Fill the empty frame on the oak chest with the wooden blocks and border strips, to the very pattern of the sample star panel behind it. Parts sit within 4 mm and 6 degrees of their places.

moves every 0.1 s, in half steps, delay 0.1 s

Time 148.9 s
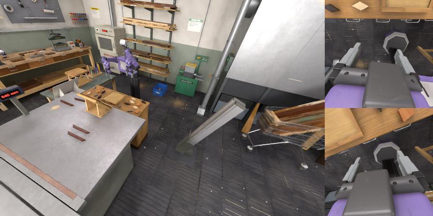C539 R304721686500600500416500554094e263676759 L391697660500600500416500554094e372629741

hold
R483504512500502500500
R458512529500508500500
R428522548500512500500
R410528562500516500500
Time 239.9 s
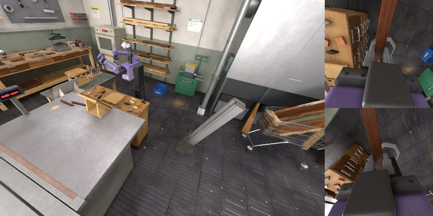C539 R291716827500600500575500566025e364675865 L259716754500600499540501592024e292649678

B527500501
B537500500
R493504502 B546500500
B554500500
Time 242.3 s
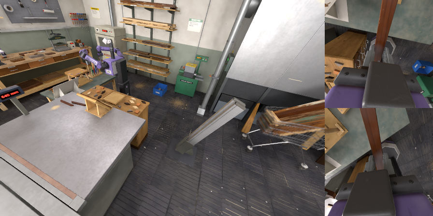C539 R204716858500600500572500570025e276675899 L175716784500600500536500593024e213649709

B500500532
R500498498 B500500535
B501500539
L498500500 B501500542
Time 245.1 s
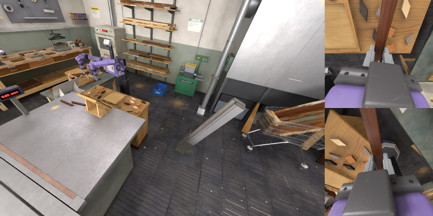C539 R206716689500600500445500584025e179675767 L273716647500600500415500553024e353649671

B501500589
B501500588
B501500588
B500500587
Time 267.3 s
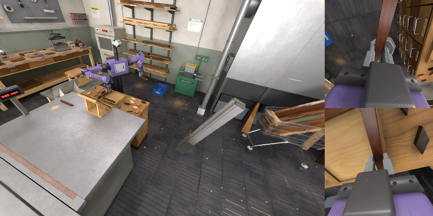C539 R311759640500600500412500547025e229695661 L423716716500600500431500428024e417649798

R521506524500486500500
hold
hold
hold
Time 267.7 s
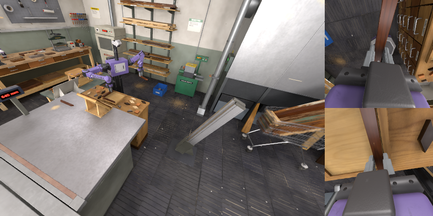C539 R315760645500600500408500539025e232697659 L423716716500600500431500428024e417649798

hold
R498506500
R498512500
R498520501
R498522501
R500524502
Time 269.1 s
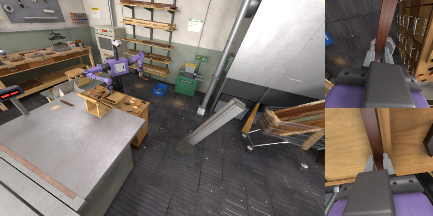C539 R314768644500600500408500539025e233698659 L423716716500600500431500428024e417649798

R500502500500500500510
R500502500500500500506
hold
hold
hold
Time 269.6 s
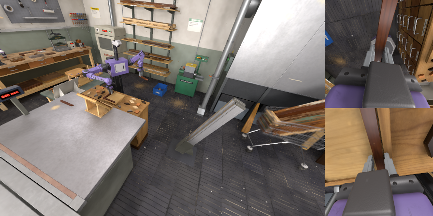C539 R314768644500600500408500539031e233698659 L423716716500600500431500428024e417649798

hold
R500486502
R494472499500502500500
R477464484503516497500
R457466467507532496500
R434476449512552493500
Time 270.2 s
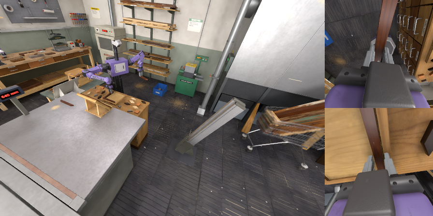C539 R313764644500600500409500541031e232697660 L423716716500600500431500428024e417649798

R421484437513564491519e454456546
R412488431513570489500e453454550
R411490429511572488500e459456548
R411488429510574486500
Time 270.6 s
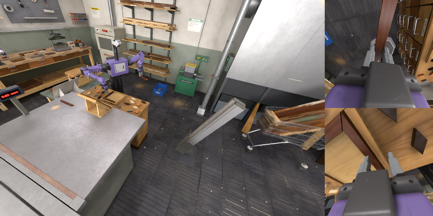C539 R301761634506600507427500569050e224690667 L423716716500600500431500428024e417649798

R411488427510574486500
R411490427508574483500
R410490424506572483500
R410490424502574482500
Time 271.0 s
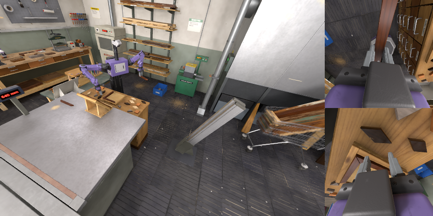C539 R286759622518598507463500593050e218685674 L423716716500600500431500428024e417649798

R410490422500574482500
R410490422498574483500e486492525
R410490422498572483500
R409490420496572484500
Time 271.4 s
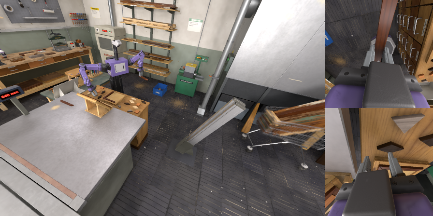C539 R271758608530595498506500600050e214684680 L423716716500600500431500428024e417649798

R407490419494572484500
R407488417492574484500
R405488419489574485500
R405488419487574486500e497502505
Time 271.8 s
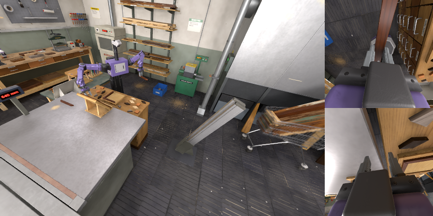C539 R256756595535592482547499588050e212685683 L423716716500600500431500428024e417649798

R403490418486574488500
R403488418484574490500
R401488418484574490500
R401488418483572494500
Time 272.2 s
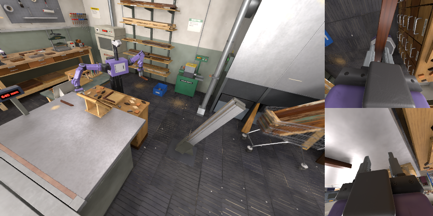C539 R239754581530587461580500560050e212686683 L423716716500600500431500428024e417649798

R398488419483572494500
R398488419482574498500e520500468
R398488421482574500500
R401488424481572502500
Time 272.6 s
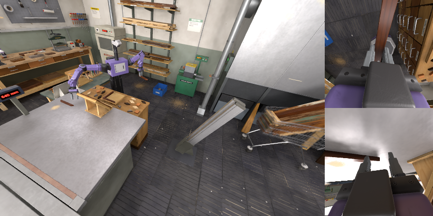C539 R222752567513582444598499521050e214688679 L423716716500600500431500428024e417649798

R404488429481568502500
R414490438483560504500
R427492447486552505500
R444494459490540506500
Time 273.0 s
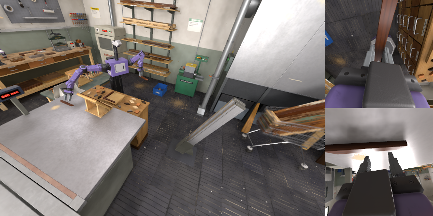C539 R205750555488576436598499481050e219690671 L423716716500600500431500428024e417649798

R460494470493530504500
hold
R492498492498508501500
hold
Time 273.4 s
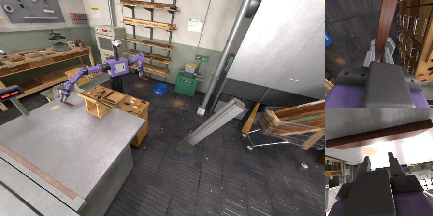C539 R197749549474573436592500462050e225694665 L423716716500600500431500428024e417649798

hold
R500500500
hold
R500502500495500503500
R500506498488500505500
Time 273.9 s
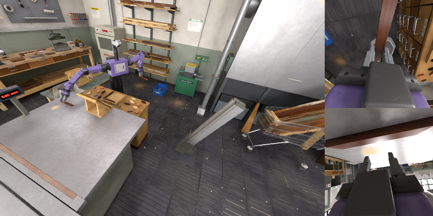C539 R197749548473572436592500461050e225694665 L423716716500600500431500428024e417649798

R500512498486500507500
R500518498486500505500
R500522498491498504500
R500526500493498502500
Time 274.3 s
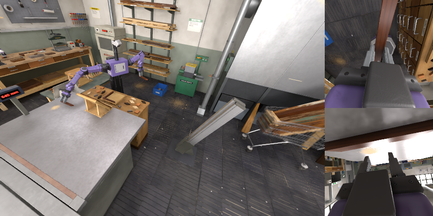C539 R197751548471566431592500461050e224693666 L423716716500600500431500428024e417649798

R500528500
R502528500
R502522500
R500516500
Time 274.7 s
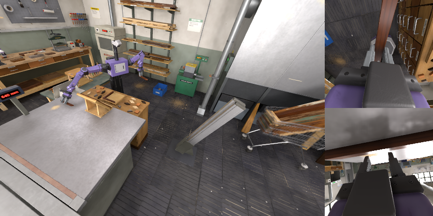C539 R197756548471564429592500462050e224694666 L423716716500600500431500428024e417649798

R502508509
R510504525
R518500546
R525500564e461452548
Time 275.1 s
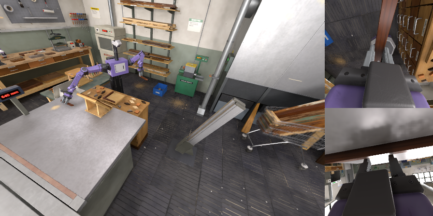C539 R198758550471564429592500462050e224694667 L423716715500600500431500428024e417649798

R529500573
R532500578
R534500578
R534502578
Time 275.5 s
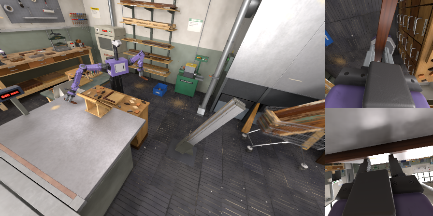C539 R203758562470564429592500462050e217686675 L423716716500600500431500428024e417649798

R533502576
R531502574
R527500566e483476543
R523500555e488482534
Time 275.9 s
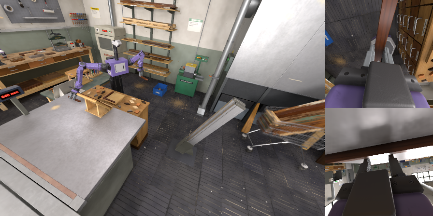C539 R208758575471564429592500462050e212681685 L423716716500600500431500428024e417649798

R513496532e495484519
R501490502
R494488484
R494490484
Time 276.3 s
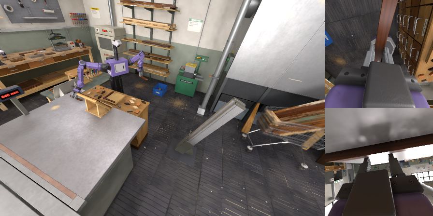C539 R210757580471564429592500462050e211678689 L423716716500600500431500428024e417649798

hold
hold
hold
hold
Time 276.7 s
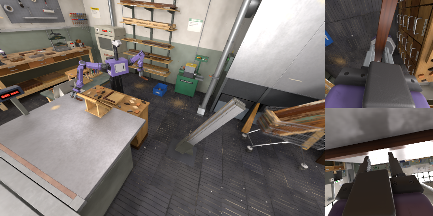C539 R209756578471564429592500462050e211678688 L423716716500600500431500428024e417649798

R500486500
R502476500502498500500
R508476500509486498500
R518484502516470494500
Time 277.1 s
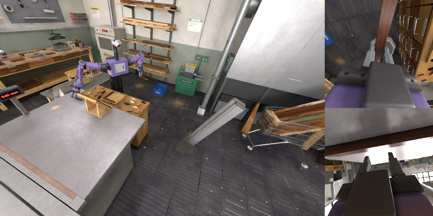C539 R210753578471565430593500462050e211677689 L423716715500600500431501428024e417649798

R522494501524456494500e508472500
R524498502526450494487e504486499
R526498502528446497500e499506498
R528500505532442497500e495524495
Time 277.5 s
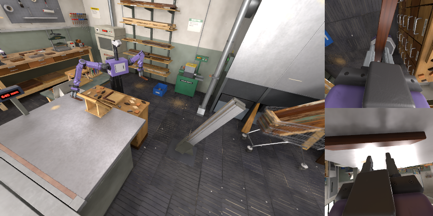C539 R213752578489575435599501485037e212673689 L423716716500600500431500428024e417649798

R530500505533438498500
R531500508535436500500
R531500508534434504500
R529500509533434508500
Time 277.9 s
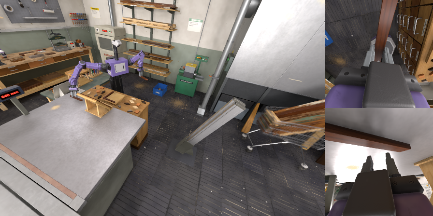C539 R217753579510586450598501520037e211678687 L423716716500600500431500428024e417649798

R524500510532436512500
R522498512531436516500
R520498511528438519500
R518498511528438521500
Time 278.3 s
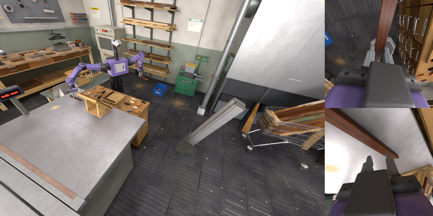C539 R221752581518595473584500555037e215682679 L423716716500600500431500428024e417649798

R514500510525440523500
R513500507523440524500
R511500507519446523500
R509498504515454522500
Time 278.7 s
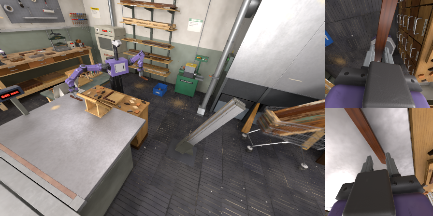C539 R224752582511599492559500581037e221685671 L423716716500600500431500428024e417649798

R505498503510464517500
R503498503507472514500e514498487
R503498503504482509500
hold
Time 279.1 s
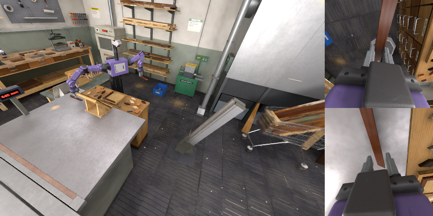C539 R225752583501600499541500591037e224687667 L423716716500600500431500428024e417649798

hold
hold
hold
R499510498
R497522495
